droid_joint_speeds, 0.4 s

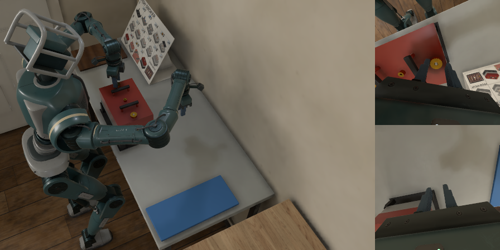R joints 100 35 -95 85 -82 91 50, 522 -175 996, 0 0 -100, -1 -100 0, 28. L joints 88 41 -77 128 96 -100 -126, 330 122 993, 0 0 -100, 55 83 0, 39. Torso joints 374. Base. Camera -24 -1195 2319, 31 55 -78, 89 -46 3

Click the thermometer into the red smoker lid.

[-0.02, 0.00, -0.01, 0.00, -0.01, -0.02, 0.00, 0.75, 0.03, 0.44, 0.06, -0.05, 0.06, -0.05, 0.13, 0.50, 0.010, 0.000, 0.000, 0.000]
